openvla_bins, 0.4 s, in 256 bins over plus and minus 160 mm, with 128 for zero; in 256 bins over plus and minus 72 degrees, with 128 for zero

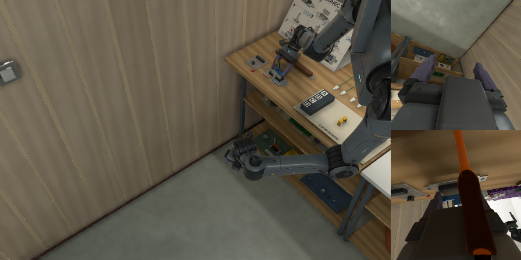R 424 -303 2123, -46 80 39, 58 60 -55, 68. L 169 145 1644, -1 39 92, -85 -49 20, 94. Base. Camera 1496, -6 -64 -76

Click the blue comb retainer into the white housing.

128 130 131 128 128 128 159 128 128 128 128 128 128 255 128 128 128
